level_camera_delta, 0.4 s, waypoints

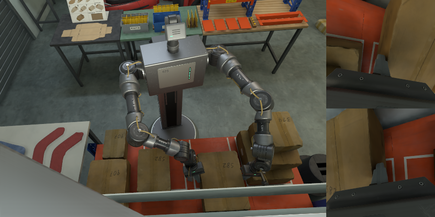R 137 1178 254, 32 86 -40, -95 28 -16, 0. L 398 1164 261, -18 97 -14, -98 -18 -1, 0. Base. Camera 1318, -5 84 54, 100 6 0

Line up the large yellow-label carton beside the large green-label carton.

R513491510499497495500 L485494505499501505500 B500500500
